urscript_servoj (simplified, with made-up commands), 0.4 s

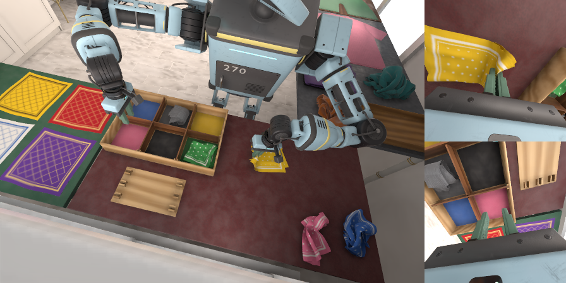R joints 141 74 -116 115 98 -88 -50, 419 -390 213, 1 1 -100, 100 -1 1, 30. L joints 85 42 -83 127 67 -85 -84, 363 123 63, 3 -14 -99, 23 -96 14, 3. Torso joints 445. Base. Camera 785 -43 793, -51 -4 -86, -22 97 9
right: servoj([2.4618, 1.2897, -2.0276, 2.0129, 1.7049, -1.5284, -0.8748])
right: rq_move(186)
left: servoj([1.4903, 0.7354, -1.4412, 2.2182, 1.1663, -1.4853, -1.4621])
left: rq_move(248)
set_torso([0.445])
set_base([0.000, 0.000, 0.0000])

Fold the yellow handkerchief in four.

left: servoj([1.4730, 0.8408, -1.4025, 2.2858, 1.1793, -1.4123, -1.4949])
left: rq_move(247)
